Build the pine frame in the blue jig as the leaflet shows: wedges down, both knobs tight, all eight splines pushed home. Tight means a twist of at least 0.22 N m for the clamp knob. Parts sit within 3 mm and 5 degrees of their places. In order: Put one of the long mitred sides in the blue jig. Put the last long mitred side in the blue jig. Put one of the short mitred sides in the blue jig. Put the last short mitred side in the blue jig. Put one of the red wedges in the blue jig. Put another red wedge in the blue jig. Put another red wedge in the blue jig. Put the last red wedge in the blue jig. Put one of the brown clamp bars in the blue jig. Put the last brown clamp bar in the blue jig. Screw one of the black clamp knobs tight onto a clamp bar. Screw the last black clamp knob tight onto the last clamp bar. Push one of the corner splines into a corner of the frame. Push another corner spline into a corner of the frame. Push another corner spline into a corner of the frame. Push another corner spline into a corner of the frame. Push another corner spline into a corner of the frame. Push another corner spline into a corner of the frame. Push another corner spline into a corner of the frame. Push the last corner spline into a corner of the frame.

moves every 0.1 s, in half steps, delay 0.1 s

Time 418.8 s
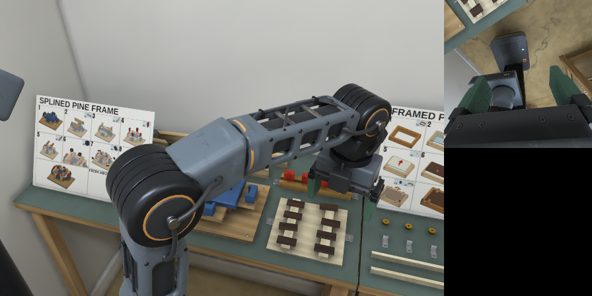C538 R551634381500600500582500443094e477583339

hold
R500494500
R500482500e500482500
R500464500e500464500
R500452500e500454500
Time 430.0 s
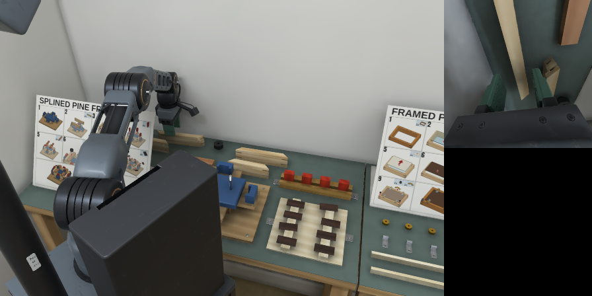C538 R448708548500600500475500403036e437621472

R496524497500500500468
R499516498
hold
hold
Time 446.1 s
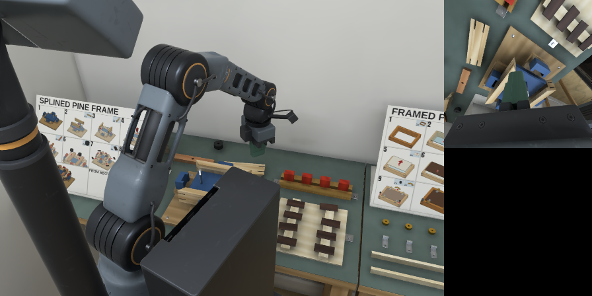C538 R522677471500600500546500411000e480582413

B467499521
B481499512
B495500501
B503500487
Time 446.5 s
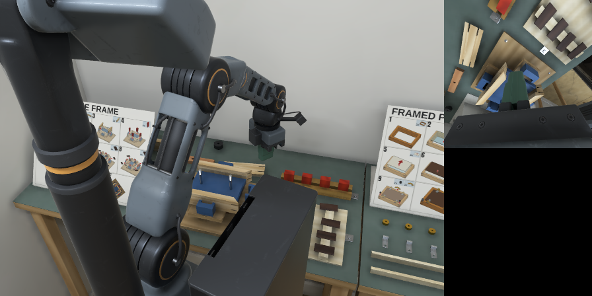C538 R525677469500600500549500413000e486582409

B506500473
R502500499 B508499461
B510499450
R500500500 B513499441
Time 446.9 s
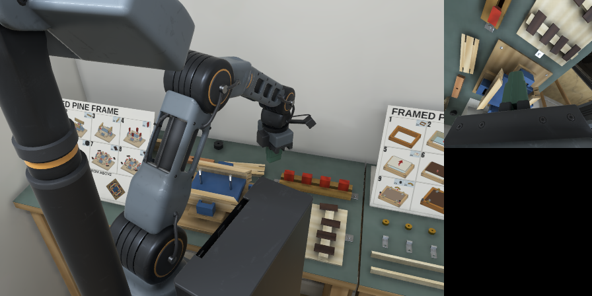C538 R534677465500600500540500408000e488582409

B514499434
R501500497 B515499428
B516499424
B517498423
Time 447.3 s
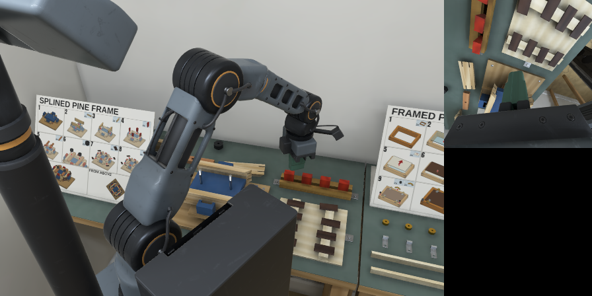C538 R549677453500600500520500402000e493582409

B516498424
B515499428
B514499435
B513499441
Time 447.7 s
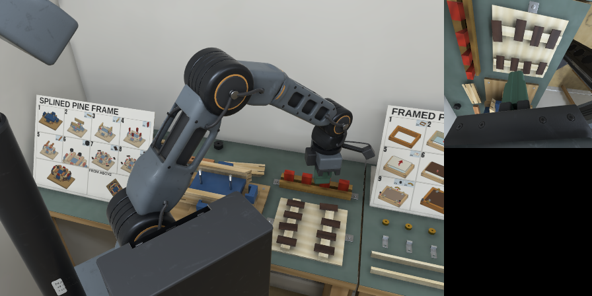C538 R561677439500600500498500400000e497582407

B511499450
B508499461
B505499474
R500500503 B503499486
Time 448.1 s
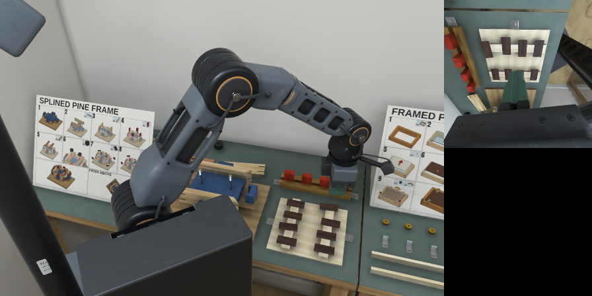C538 R567677430500600500486500401000e499582406

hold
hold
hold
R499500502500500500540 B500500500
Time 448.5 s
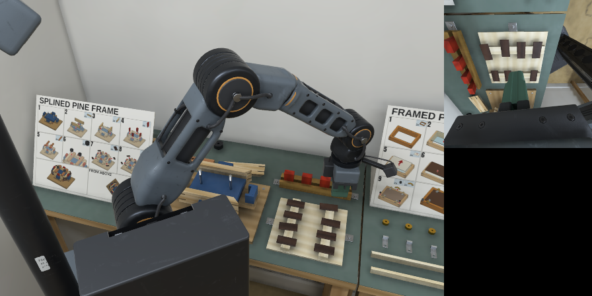C538 R567677430500600500485500401000e499582406

R492500511500500500540
R482502524503500500540
R462504547503500500540
R445506569503502500540
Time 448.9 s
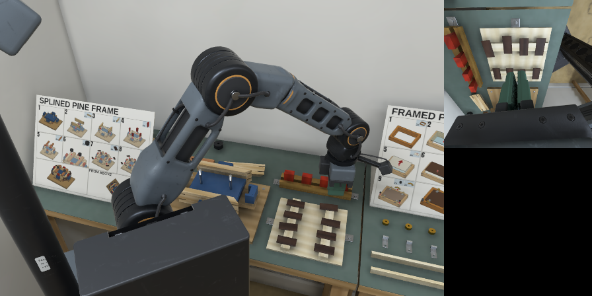C538 R563678435500600501485501401014e497581408

R434506588503502500540
R426506595504502498540
R422508599506500499537
R421506601
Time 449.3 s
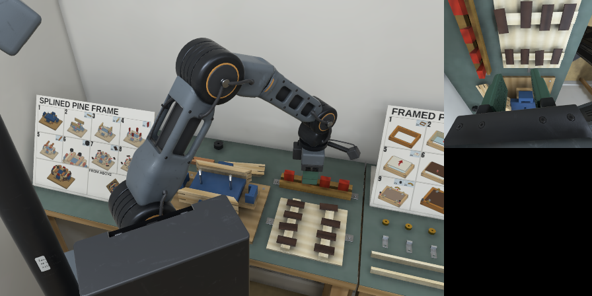C538 R548679455501600504484504401050e490579415

R421508601504502501500
R422508599504502501500
R422510599504502501500
R422512599506500499500
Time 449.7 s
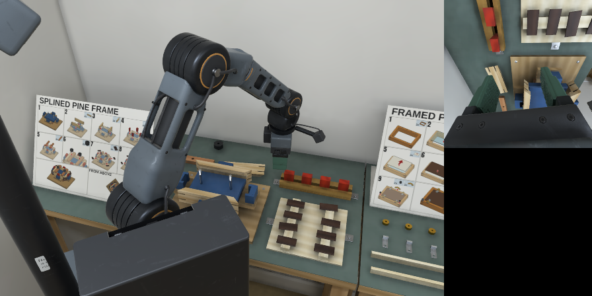C538 R532681476501600506483506402069e485580423

R425524599506500499500
R428536591
R443548575504502501500
R457554557
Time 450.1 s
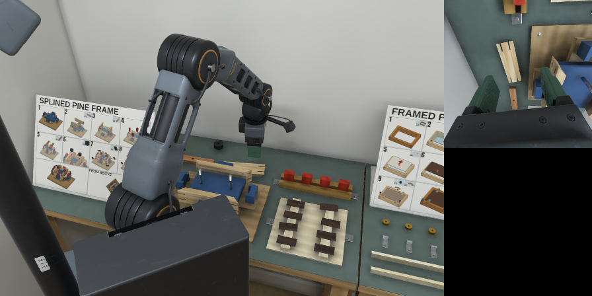C538 R517688495502600509483509402069e481585434

R469560541503500500500
R477564533503500500500
R486568522
R490568513
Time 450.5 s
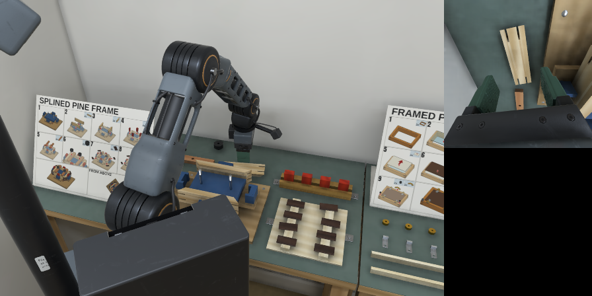C538 R512702502502599510482510402069e482593443

R495556506
R498538503
R499518502
hold
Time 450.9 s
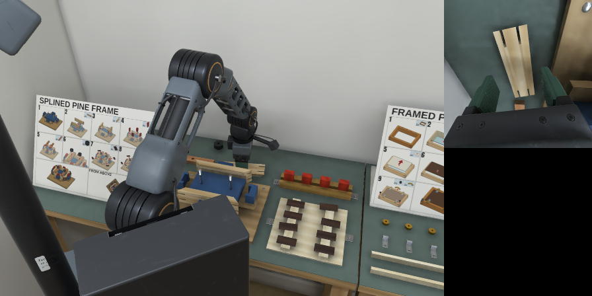C538 R511711503502599510482510402069e483598447

hold
hold
R500508500500500500488
R500516500
R502524501
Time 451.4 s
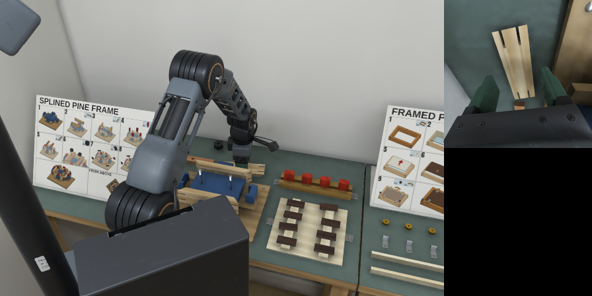C538 R511712503502599511482511402068e484599448

R502528501
R501528498
R500522500500500500460
R500512500500500500460
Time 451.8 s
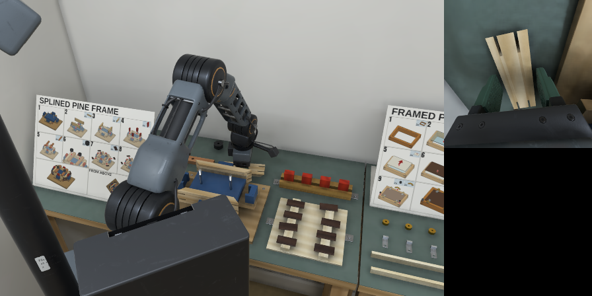C538 R511718503502599510482511402048e485603450

R500502500500500500460
R500500500500500500490
R500498500500500500490
R500488500500500500490
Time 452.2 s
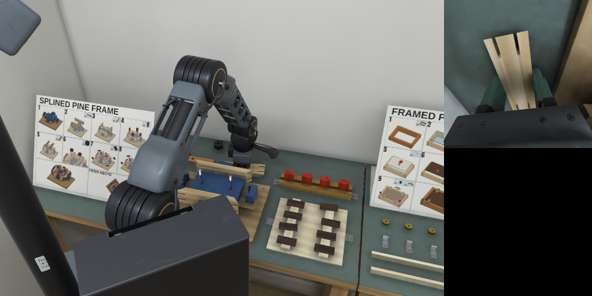C538 R511718503502599510482511402044e485603450

R503474500
R513454500500502500500
R528440496500504500500
R558444493500506500500
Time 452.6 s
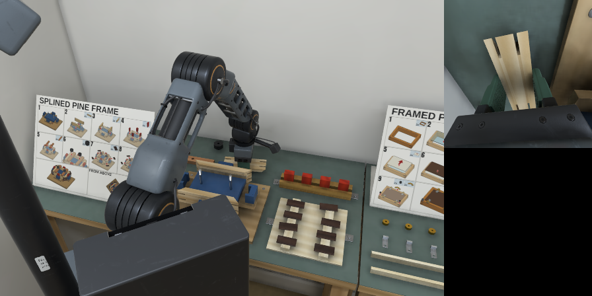C538 R514709503502599511481511402044e485598446

R586460492500508500500
R606484492500508500500
R614502491500508500500
R616516490501510498500
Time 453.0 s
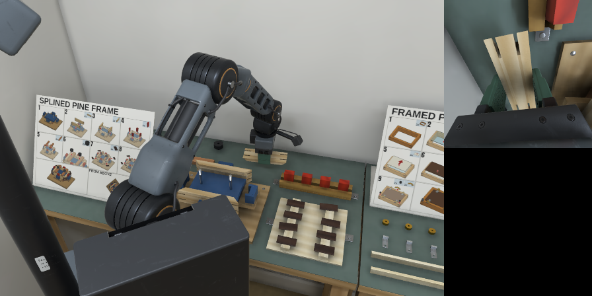C538 R535705501502599510475511404044e494601443

R610524490501510498500
R592530492501508498500
R572534494501506498500
R548540496
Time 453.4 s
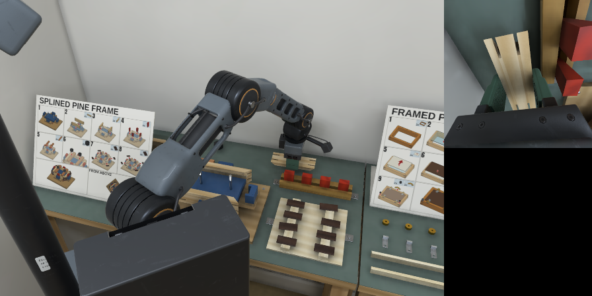C538 R555711499503599511469511406044e504613443

R528544499498502499500
R513536500
R503524500501502498510
R498512499501502498509
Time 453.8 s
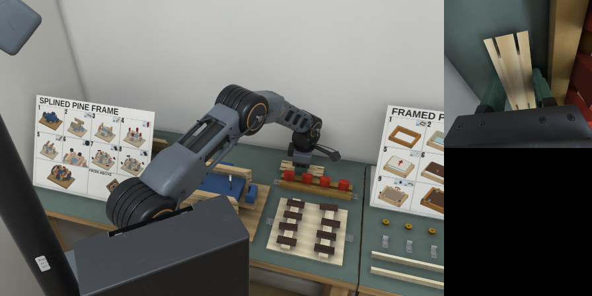C538 R559718499504599511468511406044e507620444

R497504500500500500500
hold
hold
hold
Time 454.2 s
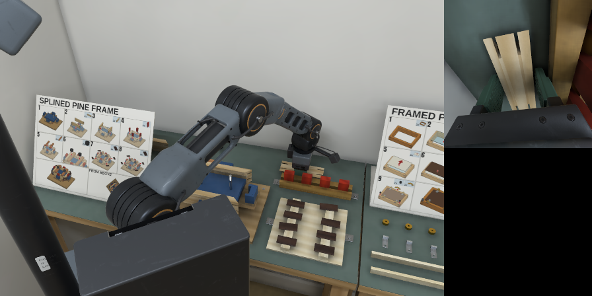C538 R559719499504599511468511406053e507621444

hold
hold
R500490500
R500476500
R500458500
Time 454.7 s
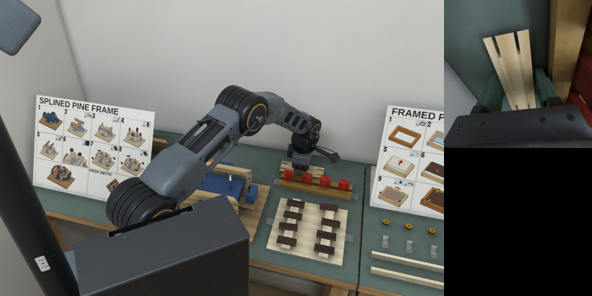C538 R559717499504599511468511406053e507619444

R500446503500500500460
R505450514496500502460
R509466527490500503460
R514488541486500505500
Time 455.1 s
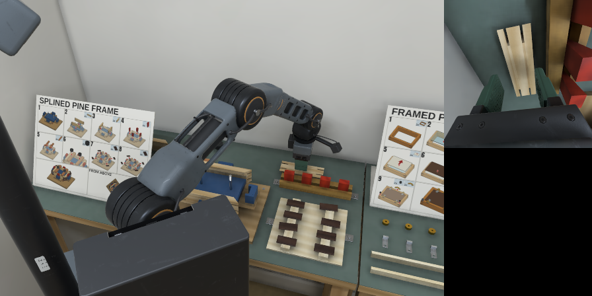C538 R559707501503600509468509406053e506618444

R515506544486500505500
R510516530490500503460
R503518512494500501465
R502512504
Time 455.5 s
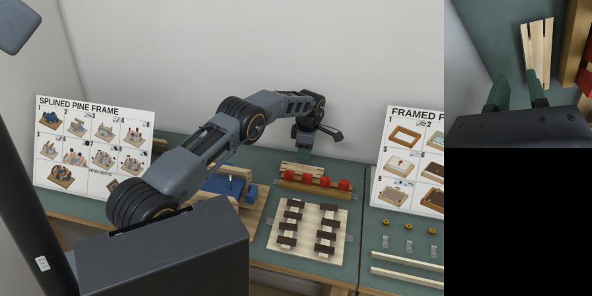C538 R562709508500600500468500405022e507633449

hold
hold
R500498500
hold
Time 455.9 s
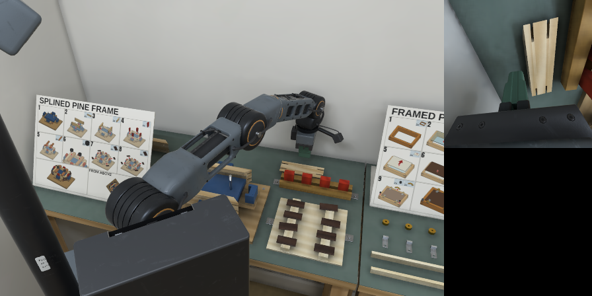C538 R562710508500600500468500405000e507635449

hold
R500510500
R500522500
R501532498
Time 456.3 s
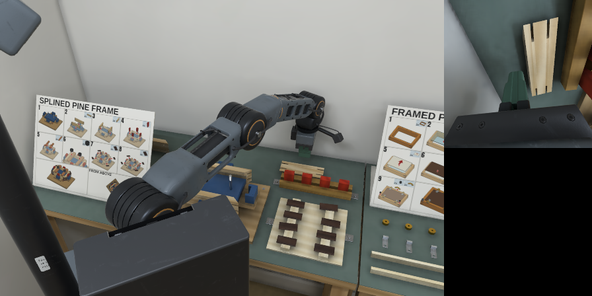C538 R562711508500600500468500405000e507636449

R500534497502500501500
R497524490
R496514485
R494506481
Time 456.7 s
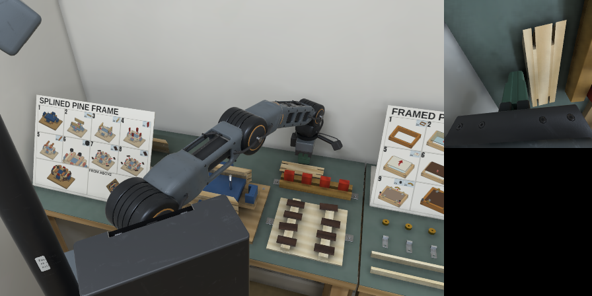C538 R562717507500600500468500405000e508636449

R494504481
R493502480
R493502480
R492502481
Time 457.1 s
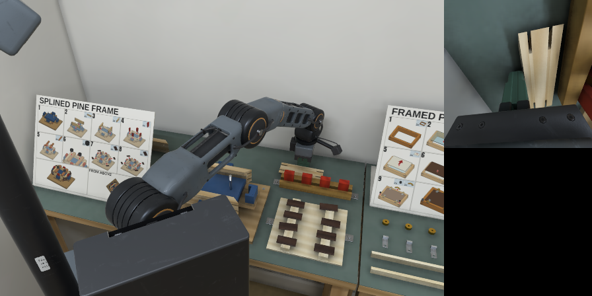C538 R560718503500600501468500405000e508630447

R494504485
R497502490
hold
hold
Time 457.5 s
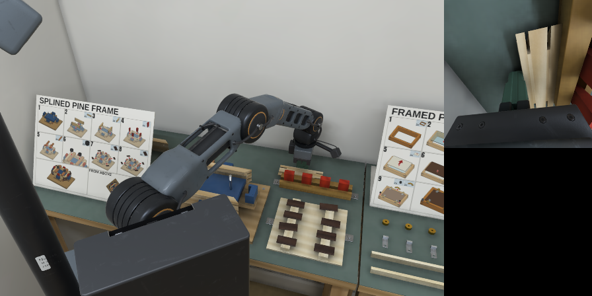C538 R559718501500600502468502405000e507627447

hold
R499498494
R498496496
R498494496
R499492494
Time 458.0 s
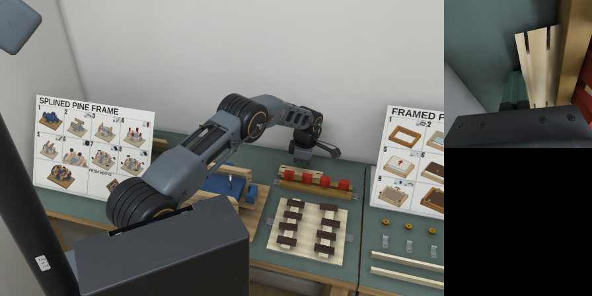C538 R559718501500600501468501405000e507627447

R498488493
R499488492
R497488490
R498486489
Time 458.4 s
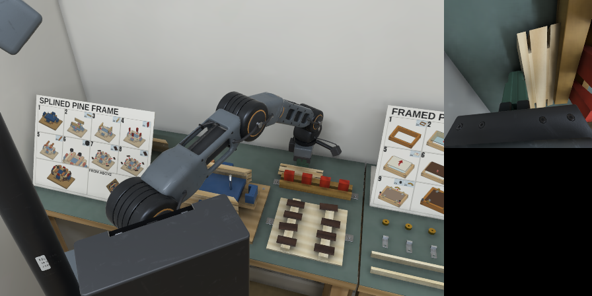C538 R559716501500600502468502405000e507625446

R496486485
R495488484
R496490482
R494494478
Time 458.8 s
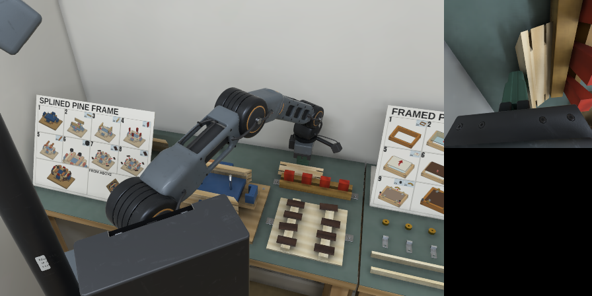C538 R559712501500600502468502405000e507622445

R494492481
R494496481
R494498481
R495500484
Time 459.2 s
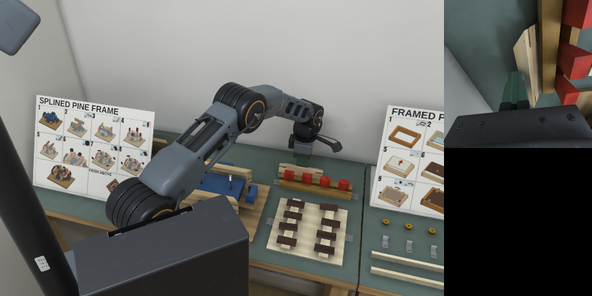C538 R558710497500600501468501405000e506617444

R495502484
R495502486
R496502489
R498504493
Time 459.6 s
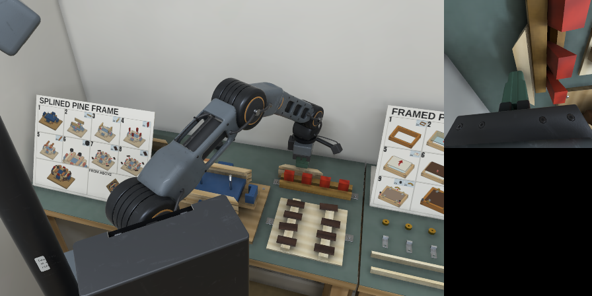C538 R557709494500600501468501405000e506614443

R499504494
R498502496
hold
hold
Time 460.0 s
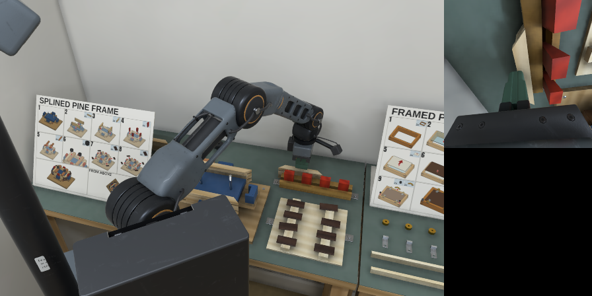C538 R557709493500600501468501405000e506614442

R498500499
R498494499
R500486500
R502478501
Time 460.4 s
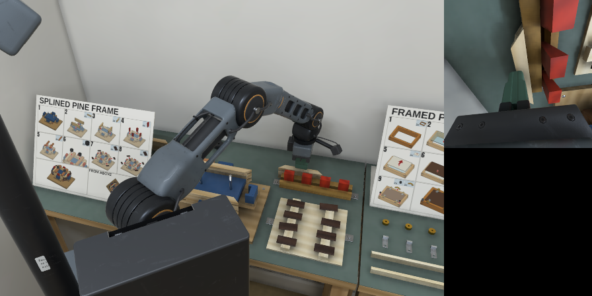C538 R557708493500600500468500405000e505613442

R500478500
R500480500
hold
hold
